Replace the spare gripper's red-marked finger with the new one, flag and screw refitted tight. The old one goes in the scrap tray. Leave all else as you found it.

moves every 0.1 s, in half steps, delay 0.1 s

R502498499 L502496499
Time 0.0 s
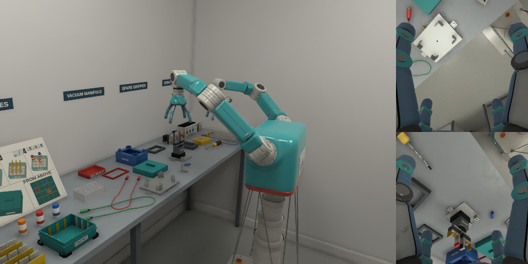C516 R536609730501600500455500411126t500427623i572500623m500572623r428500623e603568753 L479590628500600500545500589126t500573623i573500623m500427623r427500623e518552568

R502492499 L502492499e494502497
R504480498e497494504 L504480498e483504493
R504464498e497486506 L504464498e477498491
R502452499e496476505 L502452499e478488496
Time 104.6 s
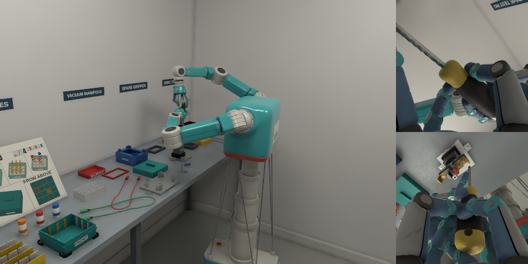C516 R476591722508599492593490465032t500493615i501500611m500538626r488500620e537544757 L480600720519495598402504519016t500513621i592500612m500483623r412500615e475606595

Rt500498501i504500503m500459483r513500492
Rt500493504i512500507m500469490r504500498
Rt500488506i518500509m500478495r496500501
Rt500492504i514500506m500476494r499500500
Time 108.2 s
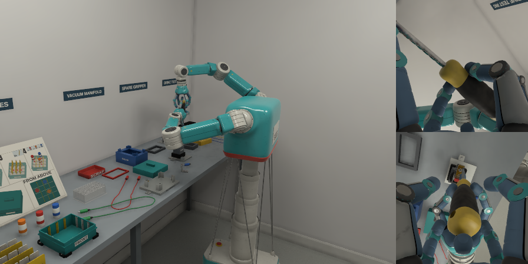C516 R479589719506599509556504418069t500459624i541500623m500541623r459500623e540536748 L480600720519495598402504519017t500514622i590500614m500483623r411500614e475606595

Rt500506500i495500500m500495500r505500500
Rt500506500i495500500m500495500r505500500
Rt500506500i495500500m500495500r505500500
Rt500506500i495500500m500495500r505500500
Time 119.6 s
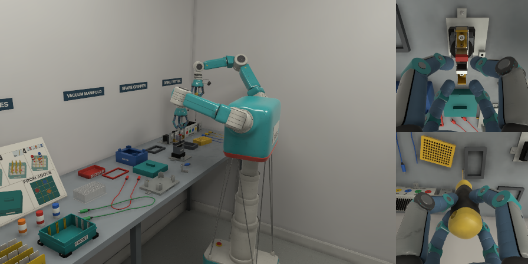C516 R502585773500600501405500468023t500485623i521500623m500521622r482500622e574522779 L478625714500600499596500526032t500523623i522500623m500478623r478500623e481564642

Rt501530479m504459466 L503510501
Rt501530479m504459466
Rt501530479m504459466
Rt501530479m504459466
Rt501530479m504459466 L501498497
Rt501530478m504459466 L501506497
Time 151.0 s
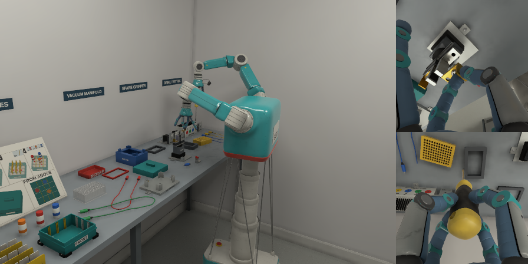C516 R502585773500600501405500468023t500485623i520500622m500521622r482500622e574522779 L485627724496600497549505587000t500506623i576500622m500494623r415500617e490558653

Rt502529480m508460467 L496530497
Rt502529480m508460466r536499470 L500522496
Rt502529480m508460466r536499470 L503512496
Rt502529480m508460467r536499470
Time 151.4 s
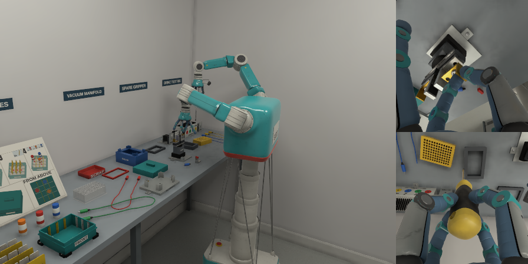C516 R502585773500600501405500468023t500485623i520500622m500521622r482500622e574522779 L484634723496600497549505587000t500506623i576500622m500494623r415500617e489562654

Rt502529480m508460467
Rt502529480m508460467
Rt502529480m508460467
Rt502529480i458499464m508460467
Rt502529480m508460467 L501498497
Rt502529480m508460467 L500500496
Rt502529480m508460467 L499504494
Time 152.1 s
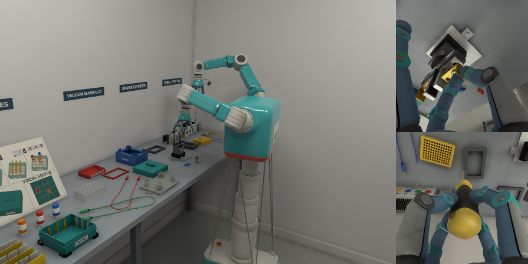C516 R502585773500600500405500468023t500485623i520500622m500521622r482500622e574522779 L483634723496600497549504587000t500506623i576500622m500494623r415500617e489562654

Rt502529480m508460467 L499506494500502500500
Rt502529480m508460467 L500506496
Rt502529480m508460467 L501506497
Rt502529480m508460467 L501508497
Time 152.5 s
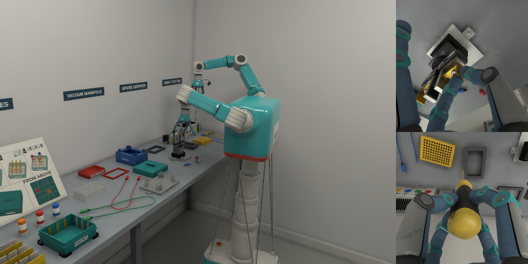C516 R502585773500600501405500468023t500485623i520500622m500521622r482500622e574522779 L483636722496600497550504587000t500506623i576500622m500494623r415500617e488563653

Rt502529480m508460467 L504508498
Rt502529480m508460467 L504504498
Rt502529480m508460467 L502500499
Rt502529480m508460467
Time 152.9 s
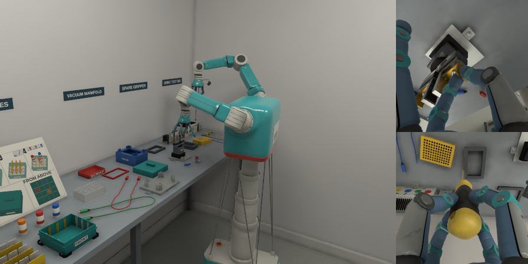C516 R502585773500600500405500468023t500485623i520500622m500521622r482500622e574522779 L483638722496600497550504587000t500506623i576500622m500494623r415500617e488564653

Rt502529480m508460467
Rt502529480m508460467
Rt502529480m508460467
Rt502530480m508460467 L503498501
Rt502530479m508460467r536499470 L503500501
Rt502530479i458499463m508460467r536499470 L503504501
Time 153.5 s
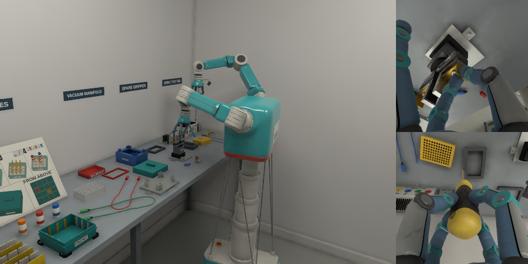C516 R502585773500600501405500468023t500485623i520500622m500520622r482500622e574522779 L483638722496600497550504587000t500506623i576500622m500494623r415500617e488564653

Rt502530479i458499463m508460467r536499470 L500506500
Rt502530479m508460467r536499470 L502506499
Rt502530479m508460467r536499470 L502504499
Rt502530479m508460467r536499470 L502504499
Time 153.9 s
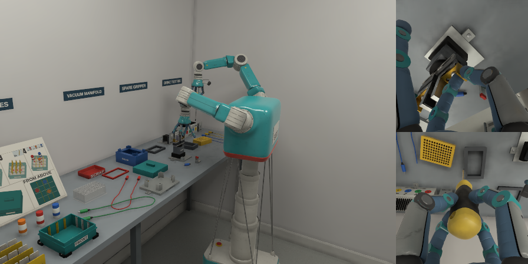C516 R502585773500600500405500468023t500485623i520500622m500521622r482500622e574522779 L483640722496600497550504587000t500506623i576500622m500494622r415500617e488565654

Rt502530479m509460467r536499470
Rt502530479m509460467r536499470
Rt502530479m509460467r536499470 Li499500500m500510494
Rt502530479m509460467r536499470
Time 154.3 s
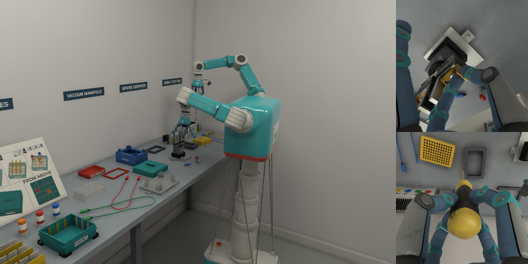C516 R502585773500600500405500468023t500485623i520500622m500521622r482500622e574522779 L483640723496600497550504587000t500506623i576500622m500495622r415500617e488566654

R502496499500494500500t502530479m509460467r536499470 Lt500495497m500505497
R502496499500480500500t502530479m509460467r536499470 Lt500501500i501500500m500501500
R502496499500456500500t502530479m509460467r536499470 L501496497t500501500m500498500
R503498501500430500500t502530479m509460467r536499470 L501492497t500502500m500497500
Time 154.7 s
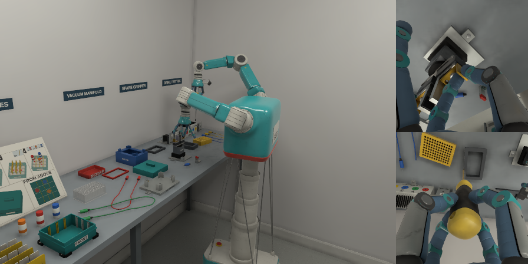C516 R502585773500600500409500458023t500485623i520500622m500521622r482500622e574522779 L483640722496600497550504587000t500508624i576500622m500494622r415500617e488566654

R501498502502410499500t502530479m509460467r536499470 L502480499t500503499m500496500
R501496502502398499500t502530479m509460467r536499470 L502462499t500504499i506500497m500495500r497500498
R501496502500392500500t502530479m509460467r536499470 L498444496500498500500i512500493m500495501r494500496
R501496502500392500500t502530479i458499464m509460467r536499470 L493432490500496500500t500502500i514500491r492500494
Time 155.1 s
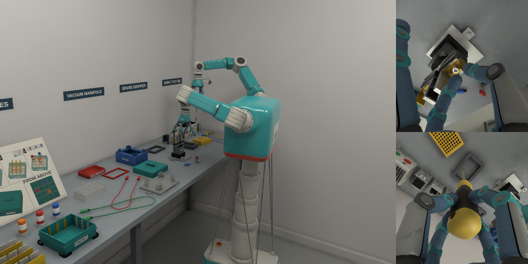C516 R502585774500600500457500410023t500485623i520500622m500521622r482500622e574526784 L483635722496600497549504587008t500512623i579500620m500490622r414500617e488564653

R501496502500392500500t502530479i458499464m509460467r536499470 L483434480500476500500i511500492r493500495e501458477
R500496500500390500500t502530479m509460467r536499470e498516513 L468446465503444501500i509500493r494500495
R500496500501390502500t502530479m509460467r536499470 L455458453505420502500i506500495m500499500r497500497
R499496498503392501500t502530479i458499463m509460467r536499470 L447466446504414500500i504500497r497500497
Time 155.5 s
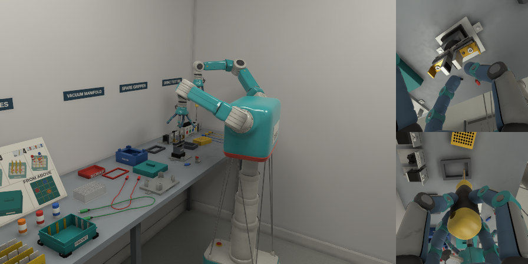C516 R502585774500600499536500407023t500485623i520500622m500521622r482500622e573531788 L477623717497600497523503597012t500513623i593500611m500488623r407500611e488555649

R500498500502416499500t502530479i458499463m509460467r536499470 L459476456503432501500r497500497
R500498500500458500500t502530479i458499464m509460467r536499470 L482488478500468500500r498500498
Rt502530479i458499464m509460467r536499470 L498494496500492500500
Rt502530479m509460467r536499470 Lr498500498
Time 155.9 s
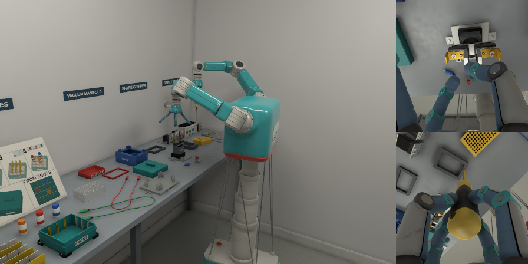C516 R501585774499600500575500434023t500485623i520500622m500521622r482500622e572534790 L470619710498600498484502599012t500513623i596500609m500487623r408500612e485551641

Rt502530479i458499463m509460467r536499470 Lr495500496
R501496497500476500500t502530479m509460467r536499470 L488490486500482500500t500509500m500491500
R500496496500432500500t502530479i458499464m509460467r536499470 L466480466503446501500t500517500i501500499m500483500
R495496487500402500500t502530479i458499464m509460467r536499470e488512502 L451470449504422500500t500524500m500476500
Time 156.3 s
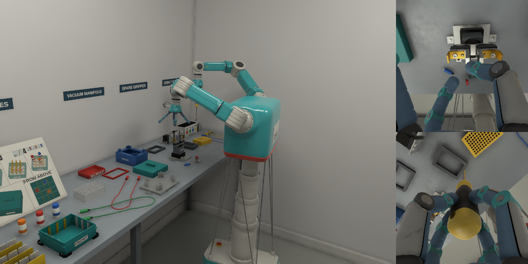C516 R501585774499600500584500445023t500485623i520500622m500521622r482500622e572534790 L468618708498600498473502596021t500518623i596500609m500483623r406500610e485551640

R491498473502392499500t502530479i458499464m509460468r536499471e480510497 L445468443504414500500m500480500
R486498460502390499500t502530479i458499464m509460468r536499471e473510492 L445470443502412499500
R483498450501392502500t502530479i458499463m509460467r536499470e468510487 L446470445502414499500
R482498444500392500500t502530479i458499463m509460467r536499470e465512485 L447470446502416499500m500498500
